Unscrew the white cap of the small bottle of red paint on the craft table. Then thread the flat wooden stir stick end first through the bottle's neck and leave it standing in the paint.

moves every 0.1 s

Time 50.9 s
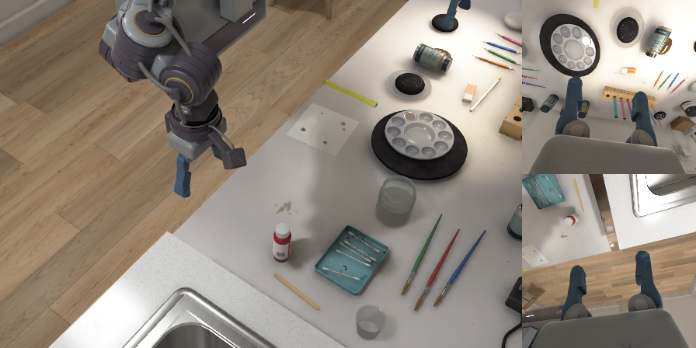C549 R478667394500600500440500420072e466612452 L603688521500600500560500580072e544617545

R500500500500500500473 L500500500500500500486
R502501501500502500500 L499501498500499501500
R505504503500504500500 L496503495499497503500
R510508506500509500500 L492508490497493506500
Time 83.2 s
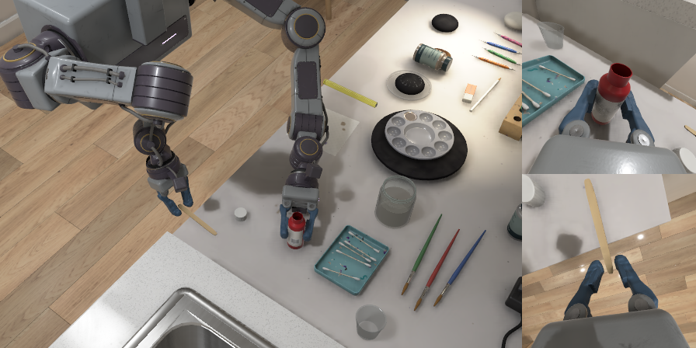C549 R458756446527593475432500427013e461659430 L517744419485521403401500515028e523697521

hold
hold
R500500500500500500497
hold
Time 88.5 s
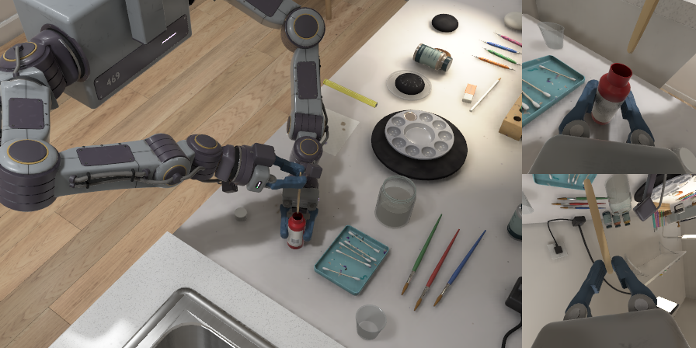C549 R518703423592537508491500600009e417662391 L517744419485521403401500515028e523696521

R502509502
R501513502
R501518501
R500523500
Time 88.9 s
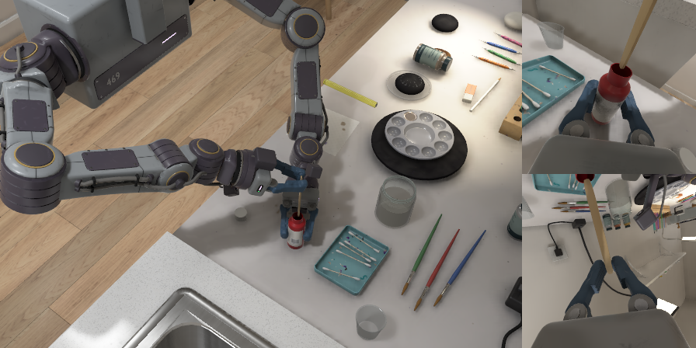C549 R519707424592537508491500600009e418664391 L517744419485521403401500515028e523697521

R500527500
R500531500
R500533500
R499534500
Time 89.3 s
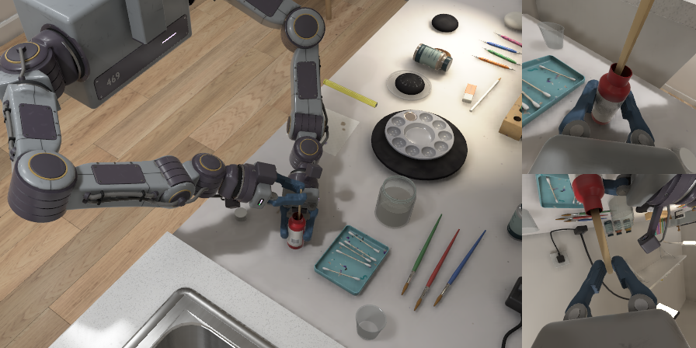C549 R519717424592537508491500600009e420670391 L517744419485521403401500515028e523697521

R499532500
R499527501e502519502
R500521500
R500513500
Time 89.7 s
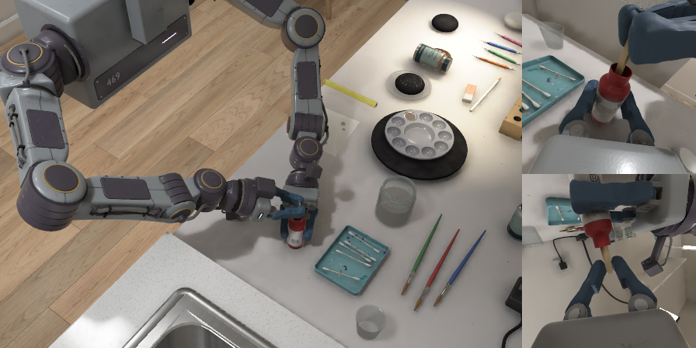C549 R519726424592537508491500600009e421676392 L517744419485521403401500515028e523697521

R500508500
hold
hold
hold
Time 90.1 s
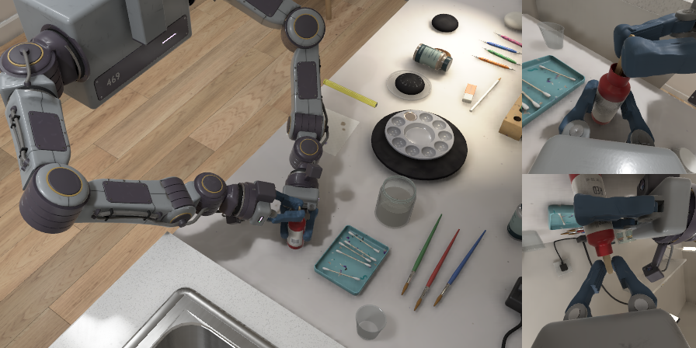C549 R519728424592537508491500600009e422678392 L517744419485521403401500515028e523697521

hold
R500500500500500500522 L500500500500500500528
hold
hold
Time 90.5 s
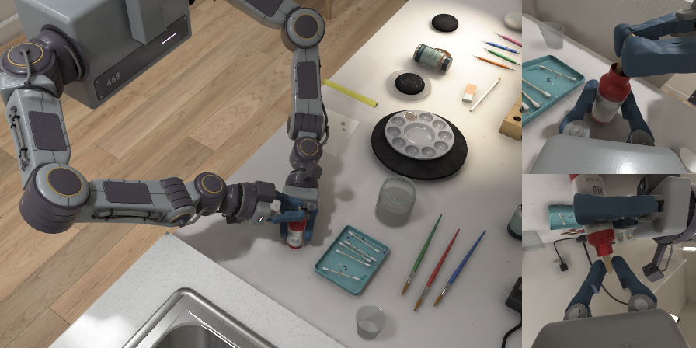C549 R519728424592537508491500600011e422678392 L517744419485521403401500515032e523697521

R500500500
L500500500
hold
R499500500 L500500501
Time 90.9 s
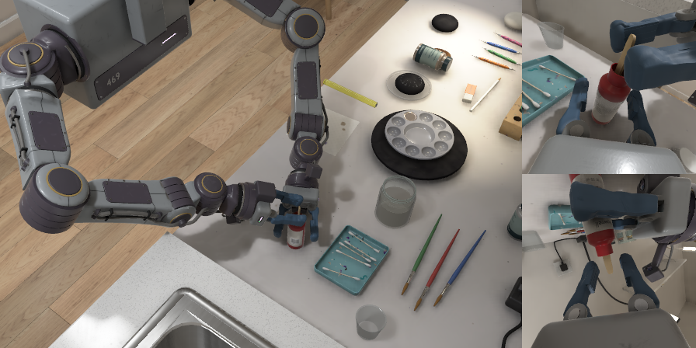C549 R519728424592537508491500600031e422678392 L517744419485521403401500515056e523697521

R496498500 L500499504
R491496499 L501498509
R483491499 L503495518
R476486497 L504492526
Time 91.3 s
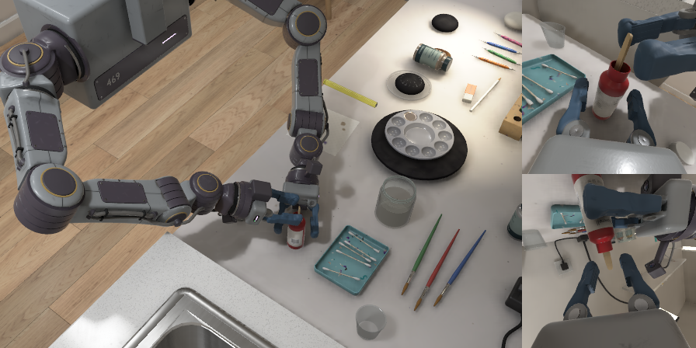C549 R516727423592537508491500600031e419677391 L517743422485521403401500515056e524696524

R474476498 L505485531
R475466498 L505477532
R479457498 L504469530
R482453498 L504465526
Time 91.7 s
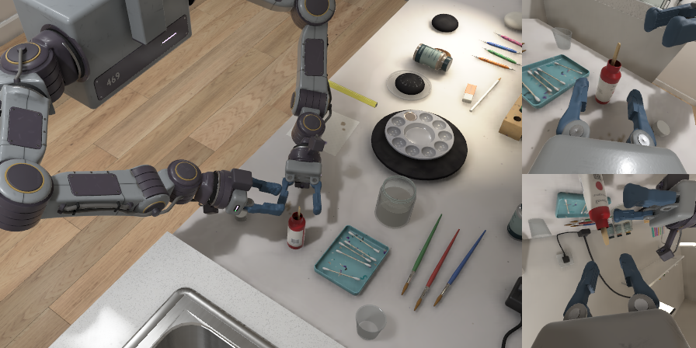C549 R508717423592537508492500600031e409671389 L519737433486521403401501515056e529689534

R487459499 L503468520
R491469499 L502476514
R495482499 L501485508
hold
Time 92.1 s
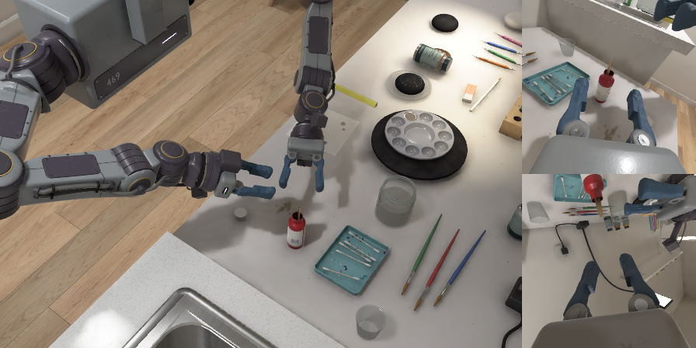C549 R504705422592537508491500600031e403664389 L520728438486521403401500515056e532682541

hold
R500499500
hold
hold
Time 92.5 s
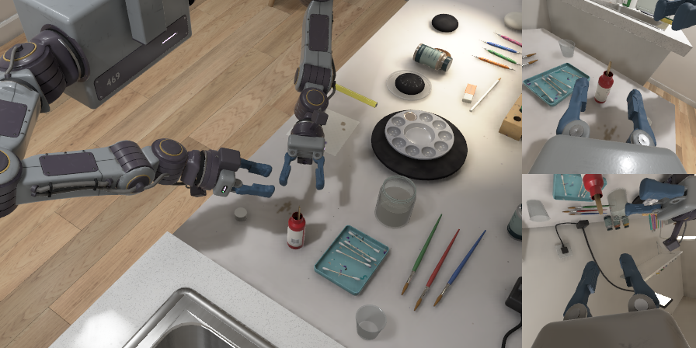C549 R504705422592537508491500600031e403664389 L520727439485521403401500515056e532682541

hold
hold
hold
hold
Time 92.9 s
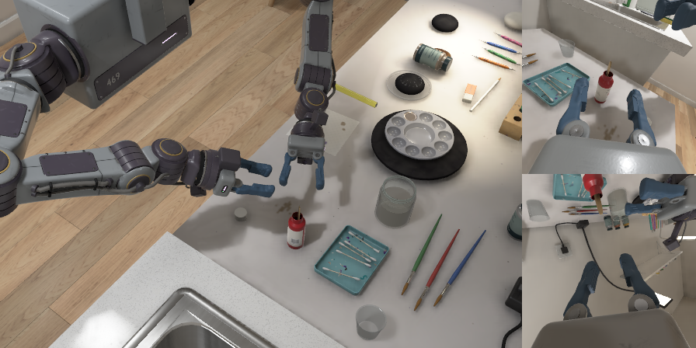C549 R504705422592537508491500600031e403664389 L520727439485521403401500515056e532682541

hold
hold
hold
hold
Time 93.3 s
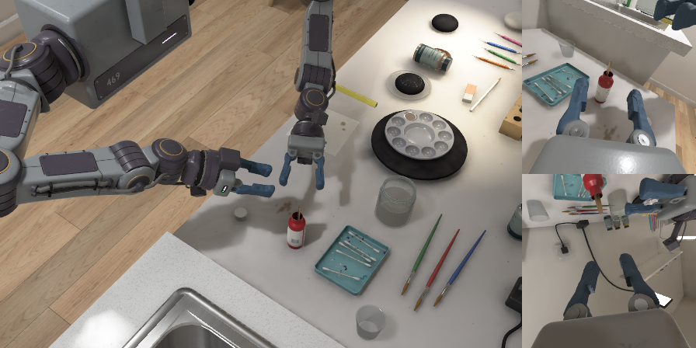C549 R504705422592537508491500600031e403664389 L520727439485521403401500515056e532682541

hold
hold
hold
hold
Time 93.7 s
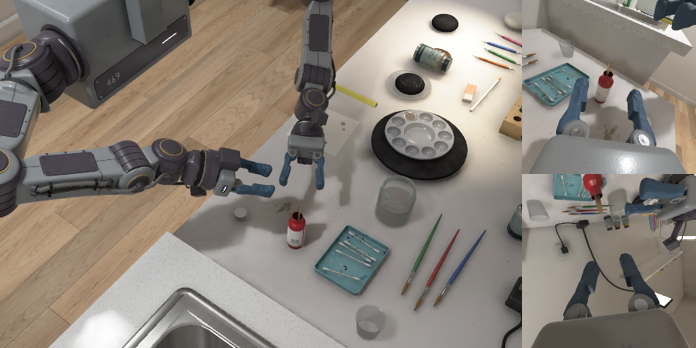C549 R504705422592537508491500600031e403664389 L520727439485521403401500515056e532682541

hold
hold
hold
hold
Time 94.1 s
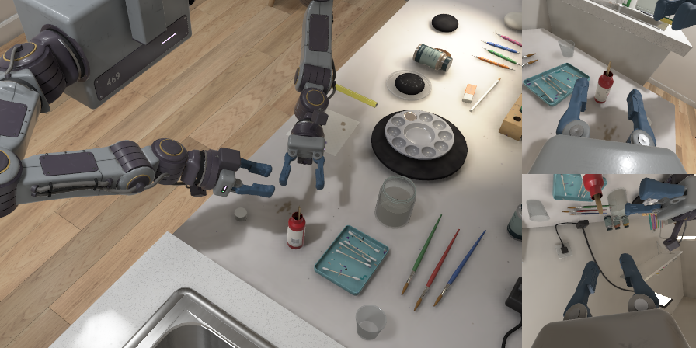C549 R504705422592537508491500600031e403664389 L520727439485521403401500515056e532682541

done
